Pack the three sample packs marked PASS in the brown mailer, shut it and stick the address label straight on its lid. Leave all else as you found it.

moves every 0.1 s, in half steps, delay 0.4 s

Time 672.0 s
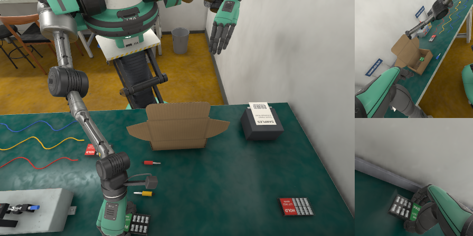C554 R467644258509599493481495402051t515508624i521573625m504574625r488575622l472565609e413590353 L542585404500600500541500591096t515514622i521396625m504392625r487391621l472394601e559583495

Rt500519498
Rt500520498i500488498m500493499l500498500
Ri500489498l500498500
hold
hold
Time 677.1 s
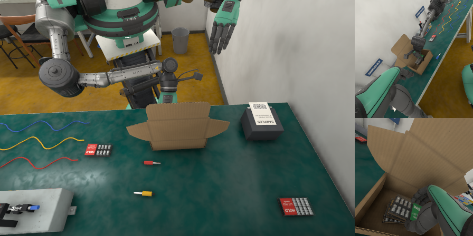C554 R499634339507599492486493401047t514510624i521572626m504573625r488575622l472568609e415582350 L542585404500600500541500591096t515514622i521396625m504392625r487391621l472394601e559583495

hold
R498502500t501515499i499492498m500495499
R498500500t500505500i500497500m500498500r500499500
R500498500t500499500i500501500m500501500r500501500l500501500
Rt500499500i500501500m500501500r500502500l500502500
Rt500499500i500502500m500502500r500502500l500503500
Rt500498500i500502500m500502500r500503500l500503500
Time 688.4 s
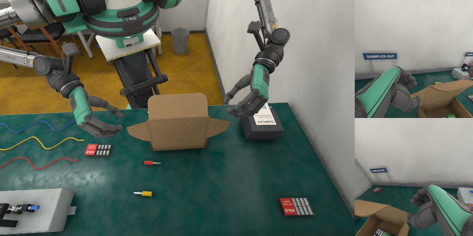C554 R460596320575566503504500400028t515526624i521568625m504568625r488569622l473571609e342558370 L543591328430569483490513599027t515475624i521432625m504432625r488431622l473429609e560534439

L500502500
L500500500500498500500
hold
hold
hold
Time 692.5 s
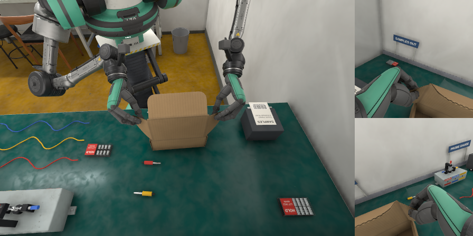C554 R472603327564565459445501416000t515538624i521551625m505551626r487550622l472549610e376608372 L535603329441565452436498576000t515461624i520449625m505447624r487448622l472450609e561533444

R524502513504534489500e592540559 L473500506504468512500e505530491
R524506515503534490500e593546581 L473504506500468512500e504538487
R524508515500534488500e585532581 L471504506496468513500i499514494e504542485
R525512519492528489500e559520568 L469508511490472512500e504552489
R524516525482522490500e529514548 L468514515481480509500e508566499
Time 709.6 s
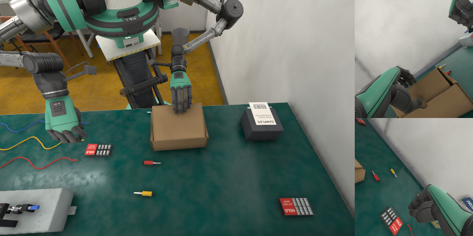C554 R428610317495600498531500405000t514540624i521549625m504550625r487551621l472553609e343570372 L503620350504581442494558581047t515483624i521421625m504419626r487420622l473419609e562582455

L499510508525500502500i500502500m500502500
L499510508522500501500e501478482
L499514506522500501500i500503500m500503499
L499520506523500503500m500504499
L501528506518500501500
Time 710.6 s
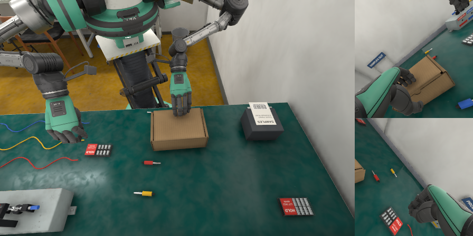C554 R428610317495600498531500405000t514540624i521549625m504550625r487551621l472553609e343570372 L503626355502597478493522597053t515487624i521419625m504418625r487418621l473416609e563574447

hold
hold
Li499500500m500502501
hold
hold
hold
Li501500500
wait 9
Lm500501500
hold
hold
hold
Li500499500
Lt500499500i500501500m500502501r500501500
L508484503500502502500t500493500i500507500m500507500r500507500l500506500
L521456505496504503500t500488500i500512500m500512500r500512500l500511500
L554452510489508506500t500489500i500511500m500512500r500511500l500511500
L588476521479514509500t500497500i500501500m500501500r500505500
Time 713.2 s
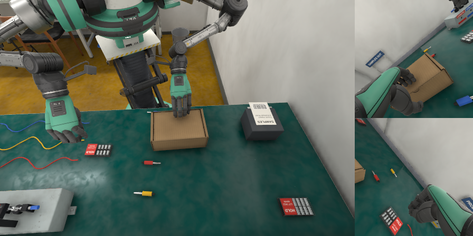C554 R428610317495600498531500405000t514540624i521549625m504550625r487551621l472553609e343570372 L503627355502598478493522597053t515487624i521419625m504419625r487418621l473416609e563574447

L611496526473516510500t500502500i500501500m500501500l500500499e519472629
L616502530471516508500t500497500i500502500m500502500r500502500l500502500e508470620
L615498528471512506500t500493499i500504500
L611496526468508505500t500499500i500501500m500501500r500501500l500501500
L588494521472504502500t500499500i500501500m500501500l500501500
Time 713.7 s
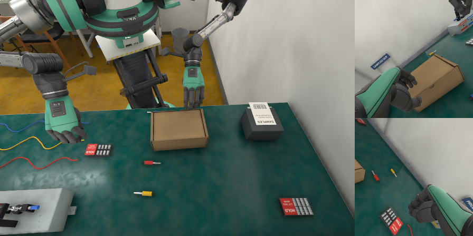C554 R428610316495600498531500405000t514540624i521549625m504550625r487551621l472553609e343570372 L516620358496595469499531595032t515477624i521429625m504429625r487431621l473428609e567570461

L557498516482500499500
L540496508488498498500
L533496505488498500500
L535496507488498500500
L538498509488496500500
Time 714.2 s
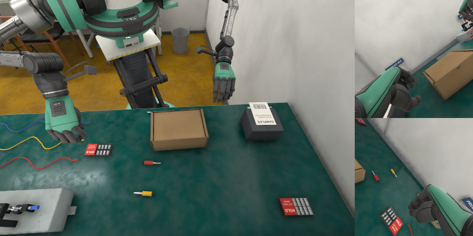C554 R428610317495600498531500405000t514540624i521549625m504550625r487551621l472553609e343570372 L543619364489584446506555584026t515474624i521432625m504432625r487432621l472430609e566566487

L544498512486496498500
L555502516483496496500
L563504519481494497500
L567508518477492497500
L580520523471492498500e434598508
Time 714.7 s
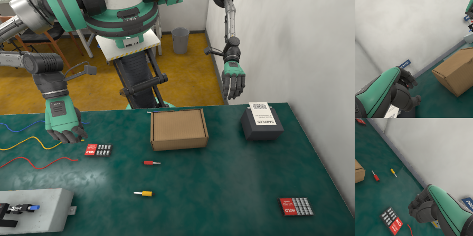C554 R428610317495600498531500405000t514540624i521549625m504550625r487551621l472553609e343570372 L553618365491578437505563577025t515474624i521433625m504433625r487432621l472430609e562574494

L595534528467492499500e426606489
L593544529468490501500
L580546519472492500500
L551534501480494501500
L524520486490498499500
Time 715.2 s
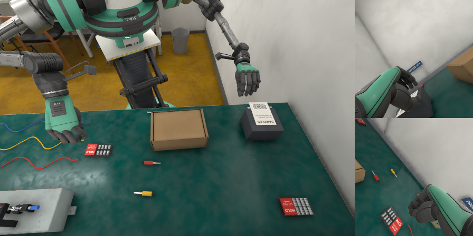C554 R428610317495600498531500405000t514540624i521549625m504550625r487551621l472553609e343570372 L572620370496563422503578563025t515474624i521433625m504433625r487432621l472430609e550593500

L508508487
hold
L500500500500498500500
hold
hold
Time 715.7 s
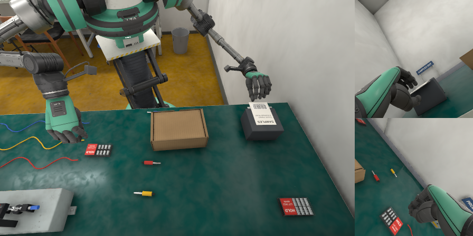C554 R428610317495600498531500405000t514540624i521549625m504550625r487551621l472553609e343570372 L587629372500547412501588547025t515474624i521433625m504433625r487432621l472430609e540609490

hold
L500498500
hold
L500498502
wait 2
L500498500
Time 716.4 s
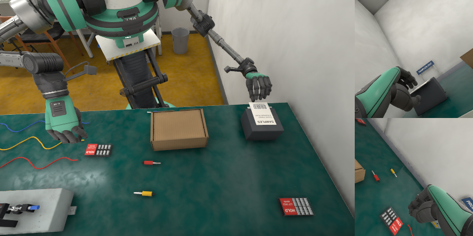C554 R428610317495600498531500405000t514540624i521549625m504550625r487551621l472553609e343570372 L587629371501547412500588547025t515474624i521433625m504433625r487432621l472430609e540609489

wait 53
L501498478t500499500i500502500m500502500r500502500l500502500
L500496456t500496500i500505500m500505500r500505500l500505500
L499496450500502500500i500505500m500505500l500505500
L500498458t500496500i500505500m500505500r500505500l500505500
L500498476t500496500i500505500m500505500r500505500l500505500
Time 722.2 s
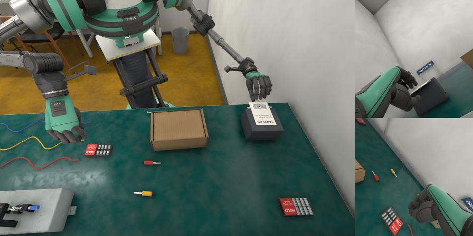C554 R428610317495600498531500405000t514540624i521549625m504550625r487551621l472553609e343570372 L587629372501547412500588547025t515474624i521433625m504433625r487432621l472430609e540609489

Lt500496500i500505500m500505500r500505500l500505500
Lt500496500i500505500m500505500r500505500l500506500
Lt499496500i500506500m500505500r500505500l500506500
Lt499496500i500506500m500505500r500505500l500506500
Lt500496500i500505500m500505500r500505500
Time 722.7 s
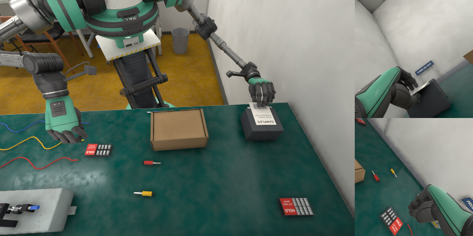C554 R428610316495600498531500405000t514540624i521549625m504550625r487551621l472553609e343570372 L587628361500547412500588547013t515468624i521440626m504440625r487439622l472437609e542610480

Lt500495500i500502500
Lt500497499i499504499m500501499r500506500l501505500
Lt501493497i499506497m500502497
Lt502489496i499507497m500504497r501502499
Lm500503499r501503499
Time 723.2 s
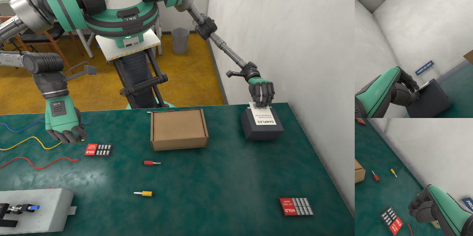C554 R428610317495600498531500405000t514540624i521549625m504550625r487551621l472553609e343570372 L587628362500547412500588547001t515463625i521447626m504447626r487447622l472446609e542610480

Li499507497
Lr500503499
hold
Lr501503498
Lt501490497i500507498
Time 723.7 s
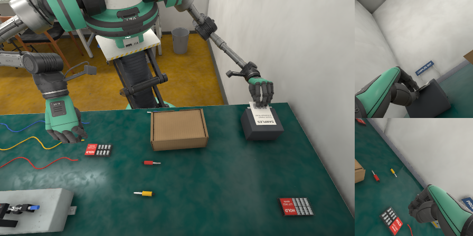C554 R428610317495600498531500405000t514540624i521549625m504550625r487551621l472553609e343570372 L587628361500547412501588547000t515461624i521448626m504448625r487450622l473451609e542610480

hold
hold
hold
hold
hold
hold
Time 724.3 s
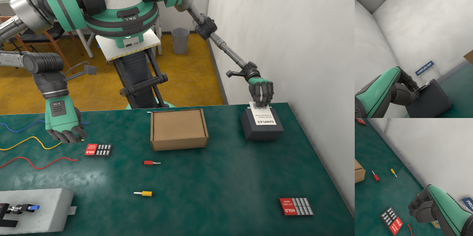C554 R428610317495600498531500405000t514540624i521549625m504550625r487551621l472553609e343570372 L587628362500547412501588547000t515461624i521448626m504448625r487450622l473451609e542610480

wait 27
Lt500490496m500501499
hold
hold
hold
hold
hold
hold
hold
hold
hold
hold
R533500505 L500490498
R568500512 L499474496
R595498516 L501456490
R604496517 L502442486
R608496519 L501438482
R608496519 L497436482
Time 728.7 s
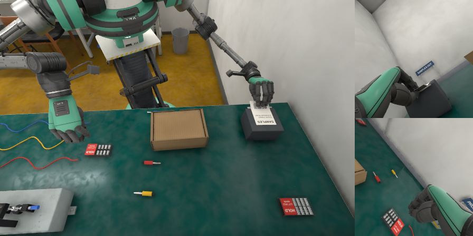C554 R433610317495600498531500405000t514540624i521549625m504550625r487551621l472553609e345574371 L587626361500547412501588547000t515461624i521449626m504448625r488450622l473451609e542610480

R608496519 L482432485498502498500
R606498519 L461432485497504494500
R596498518 L433448482499506490500
R583496516 L410468479498508488500
R560498511 L398482477499508490500
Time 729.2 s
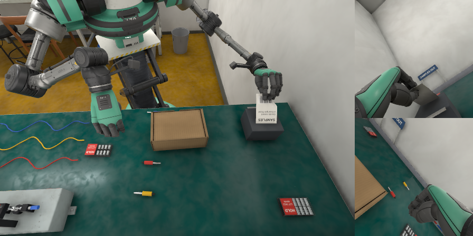C554 R460609322494600498531500405000t514540624i521549625m504550625r487551621l472553609e374593359 L587611357500547412501588547000t514460623i521450625m504447625r488453621l473451609e547605482

R539498506 L395488475501508496500
R516500502 L396488477504508499500
R504500501 L396488479507508503500
L394490479509506507500
L394492479509504509500
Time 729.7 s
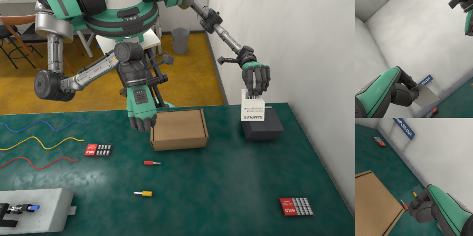C554 R482609325494600498531500405000t514540624i521549625m504550625r487551621l472553609e398596355 L566601352499546411510588546000t514460623i521450625m504447625r488453621l473451609e548603485

L396494479509502509500
L396496477507498507500
L394502477501492506500e476534461
L394506477496486503500e445562458
L400510478492480501500e411582460
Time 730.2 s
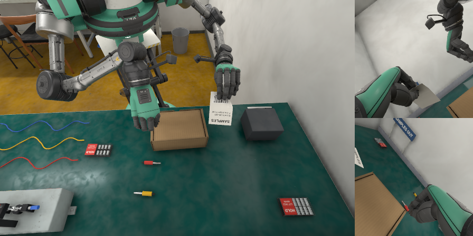C554 R483608326495600498531500405000t514540624i521549625m504550625r487551621l472553609e400596355 L537600346492552415509585552000t514460623i521450625m504447625r488453621l473451609e551600483

L412512479490478499500e390584468
R500498500 L437508485490482497500e402562478
L460504490494486499500
L483502496
hold
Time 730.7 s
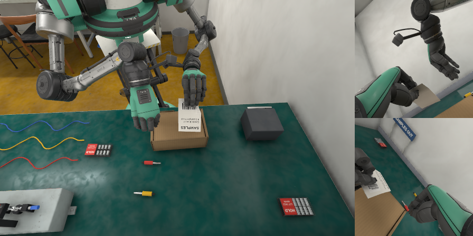C554 R483609326495600498531500405000t514540624i521549625m504550625r487551621l472553609e400596355 L511601340501551414499586551000t514460623i521450625m504447625r488453621l473451609e541612473

hold
L500500500
hold
hold
L500500500
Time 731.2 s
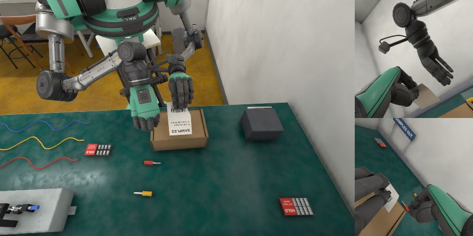C554 R483608325495600498531500405000t514540624i521549625m504550625r487551621l472553609e400596355 L503602338508547412496588547000t514460623i521450625m504447625r488453621l473451609e526621469

R498498500 L500502500
hold
hold
hold
hold
hold
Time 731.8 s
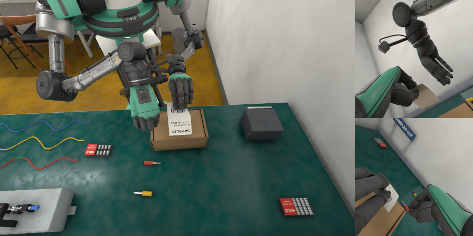C554 R483608325495600498531500405000t514540624i521549625m504550625r487551621l472553609e400596355 L503603338508547412496588547000t514460623i521450625m504447625r488453621l473451609e525621469

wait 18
Lt500492498m501503500r500499500
hold
hold
hold
hold
hold
hold
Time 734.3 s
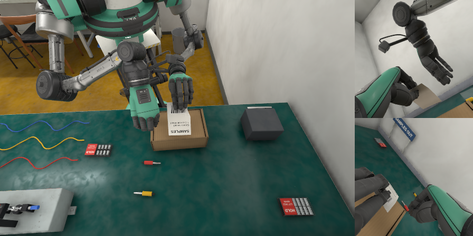C554 R483608325495600498531500405000t514540624i521549625m504550625r487551621l472553609e400596355 L503603338508547412496588547000t514460624i521450625m504448626r488452621l473451609e525621469

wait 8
Lt501492497m500503498r500499500
hold
hold
R510508503e506496497 L501520508
R523516503 L500542516
R529522502 L500552526t501494498i500505498r500499500
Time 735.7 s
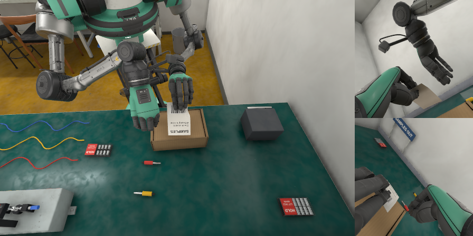C554 R483608325495600498531500405000t514540624i521549625m504550625r487551621l472553609e400596355 L503603338508547412496588547000t514460624i521450625m504448626r488452621l473451609e525621469

R531522502 L499548533498500500500
R527520502 L499548533
R521516503500500500500 L498550529e409510542
R514512500 L499544520i499504498r500499500e451502527
R510508501 L498530512e506496515
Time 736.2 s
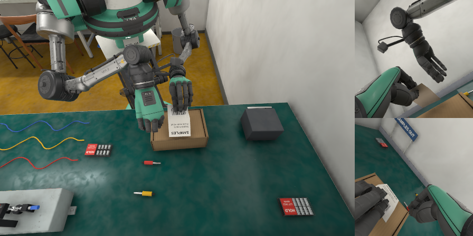C554 R488612326495600498531500405000t514540624i521549625m504550625r487551621l472553609e404596356 L503611342508547412496588547000t515460624i521450625m504448625r488450621l473451609e516624478

L499514506t501494498e525496504
Le512498500
L500498500
hold
hold
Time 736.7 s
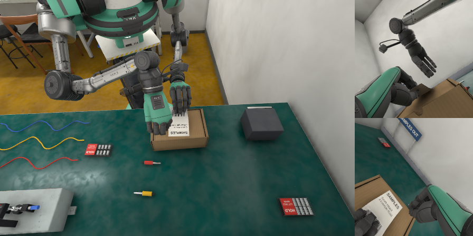C554 R492615326494600498531500405000t514540624i521549625m504550625r487551621l472553609e406597356 L503621348507547412496588547000t515460624i521449625m504448625r488449621l473451609e506625485

R500500500
hold
hold
hold
hold
hold
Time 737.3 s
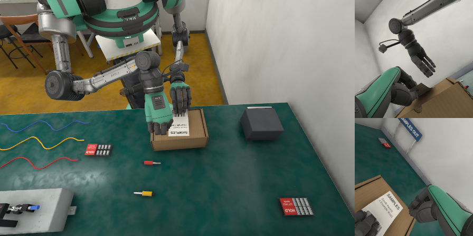C554 R492616326495600498531500405000t514540624i521549625m504550625r487551621l472553609e406597356 L503622348508547412496588547000t515460624i521449625m504448625r488449621l473451609e508625485

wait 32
Lt502495499r500499500
hold
hold
hold
hold
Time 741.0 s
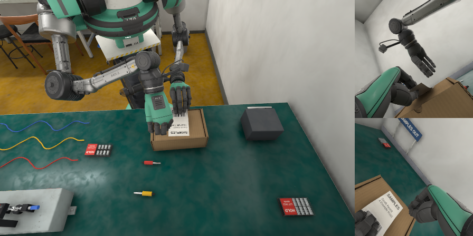C554 R492616326495600498531500405000t514540624i521549625m504550625r487551621l472553609e406597356 L503622348508547412496588547000t515460624i521449625m504448625r488449621l473451609e508625485

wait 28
L501474490e506502487
L501446478e542498470
L501430465e577488448
L502430459502498500500e583484435
L498442460502494500500t500495498i500504499m500503498r500499500e549488436
L495464466500492500500e513498450
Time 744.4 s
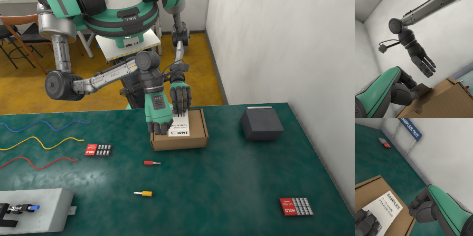C554 R492616326495600498531500405000t514540624i521549625m504550625r487551621l472553609e406597356 L503620347508547412496588547000t515460624i521449625m504448625r488448621l473451609e508625484

L496498484500494500500
L499534504500496500500
L500548524
L497550533
L497548533e458506547
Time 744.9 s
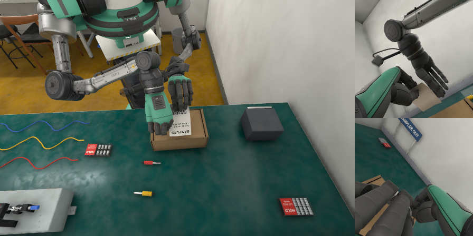C554 R492616326495600498531500405000t514540624i521549625m504550625r487551621l472553609e406597356 L503604337511547412494588547000t515461624i521449626m504449625r488447621l473451609e522622469

L498548529e461502540
L499540520e474500528
L500528512e486500516
L499514504e495500507
Le498500502
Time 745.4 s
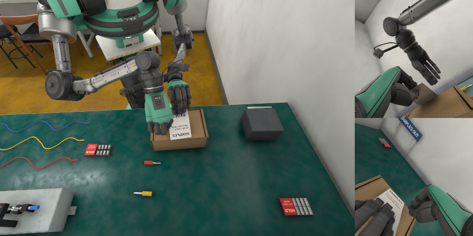C554 R492615326495600498531500405000t514540624i521549625m504550625r487551621l472553609e406597356 L502617343513547413494588547000t515461624i522449626m504449625r488447621l473451609e510625480

hold
hold
hold
hold
hold
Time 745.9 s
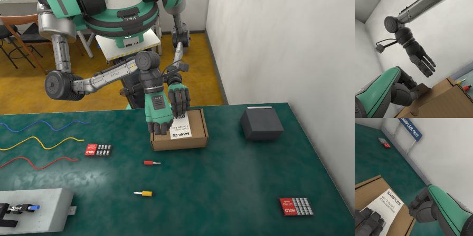C554 R492616326495600498531500405000t514540624i521549625m504550625r487551621l472553609e406597356 L502622345512547413494588547000t515461624i522449626m504449625r488447621l473451609e508625482

L500500502
Lt501494498m500501499r500499500
L500500500
hold
hold
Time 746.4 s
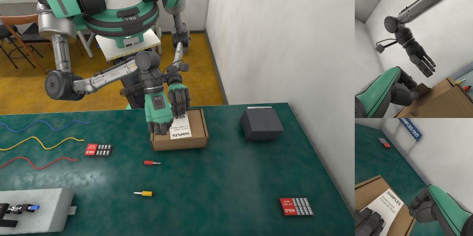C554 R492616326495600498531500405000t514540624i521549625m504550625r487551621l472553609e406597356 L502622345512547413494588547000t515461624i522449626m504449625r488447621l473451609e508625482

hold
hold
hold
hold
hold
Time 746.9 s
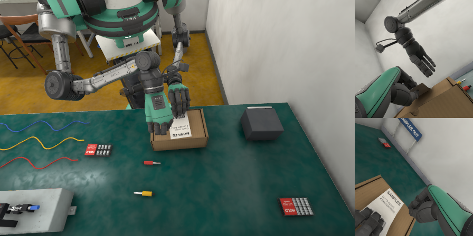C554 R492616326495600498531500405000t514540624i521549625m504550625r487551621l472553609e406597356 L502622345512547413494588547000t515461624i522449626m504448624r488446621l473451609e508625482

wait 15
Lt500494498m500501500r500499500
hold
hold
hold
hold
hold
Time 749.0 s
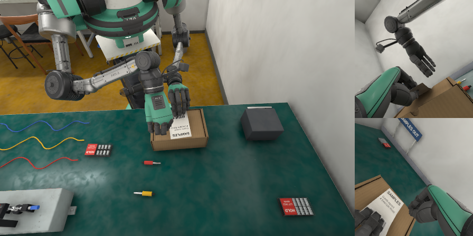C554 R492616326495600498531500405000t514540624i521549625m504550625r487551621l472553609e406597356 L502622346512547413494588547000t515461624i522449626m504448625r488446621l473451609e508625482

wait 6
Ri501502500
R508502501 L500500502
R522508501 L499500504
R541514502
R553520502i500502500 L501500504
R549526503i500502500
R535530503i500502500 L500498502
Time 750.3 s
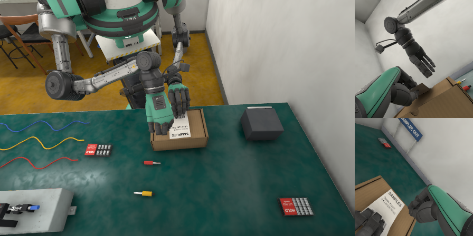C554 R493616326495600498531500405000t514540624i522549625m504550625r487551621l472553609e407597356 L502622346512547413494588547000t515460624i522449626m504447625r488445621l473451609e508625482

R518528501
R508524501
R501516506
R498508516
R498506527t501507497i500500499
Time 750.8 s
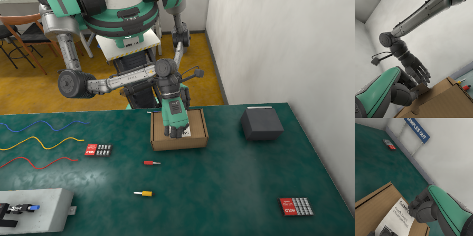C554 R505622327494600498531500405000t514540624i522549625m504550625r487551621l472553609e416597359 L502622346512547413494588547000t515460624i522449626m504447625r488445621l473451609e509625483

R496504531t502508497i500499499m501499499
R498504525t502509497m501498499
R498504512i499498499
Rt502509498 L500500500
hold
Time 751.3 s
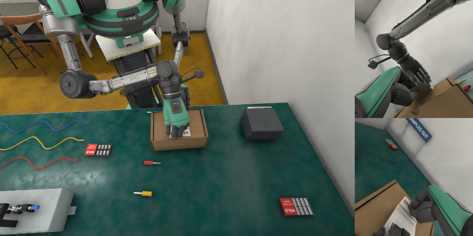C554 R505625330495600498531499405000t513541624i522549625m504550625r487551621l472553609e417599360 L502622346512547413494588547000t515460624i522449626m504448625r488445621l473451609e508625483

hold
Rt502506499m500498499 Lt501497499i499503499m500501500
Rt502505499 Lt501500500i500501500m500501500
Ri500498499m500498499 Lt500501500i500499500m500499500r500499500l500499500
Rt502504499i500499500m500499500 Lt500502500i500498500m500498500r500498500l500498500
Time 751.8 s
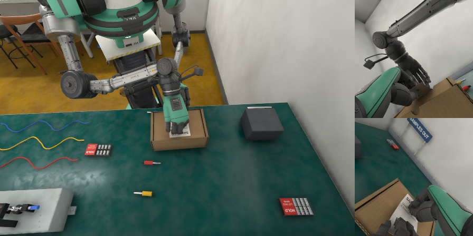C554 R505625332495600498531499405000t513543624i521549625m504550625r487551621l472553609e416600361 L502622347512547413494588547000t515460624i522449626m504448625r488445621l473451609e508625483

Lt500502500i500494501m500497500r500497500l500497500
Lt500502500i500495500m500496500r500496500l500496500
Rt502505499m500498499 Lt500506500i500493499m500493500r500494500l499491500
Ri499497499 Lt500508500i500490500r500497501l500491500
Lt500508500i500491499r500498501l500494500
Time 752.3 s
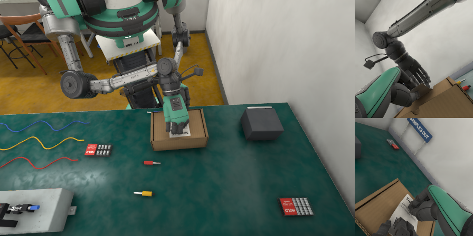C554 R505625332495600498531499405000t513543624i522550626m504551626r487551621l472553609e416599361 L502622347512547413494588547000t515463624i521450625m504446625r488444621l473450609e508625483

Rt502503499i499498499 Ll500494500
L500500502t500503500i500498500l500496500
R498508500 L499500508
R498510502t502504499i500498499 L500500514t500500501
L499498520t500498500
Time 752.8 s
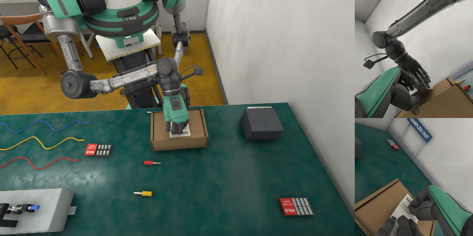C554 R505625332495600498531499405000t513543624i521550626m504551626r487551621l472553609e416600361 L502622347512547413494588547017t515472624i521439625m504439625r488439622l473440609e508625483

L498498527
Rt502505499 L496498531t499497500
Rt502505499i500501500 L502494538
L513488545502500500500t500497500
L536480539t500497500
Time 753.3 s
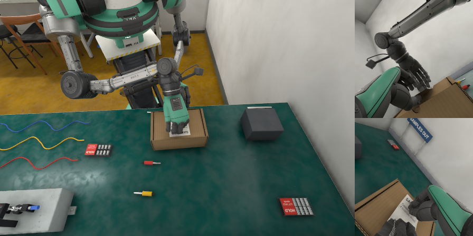C554 R505625333495600498532500405000t513541625i521549625m504550625r487551621l472553609e416600361 L502622349512547413494588547019t516473625i521438625m504439625r488438622l473436609e509624485

L569472526502500498500
R497510507 L591470515
R497510523 L598476510e535484515
R495510537m500499500 L600484510e532484511
R495510547t503503499 L601490511496498501500e550474511
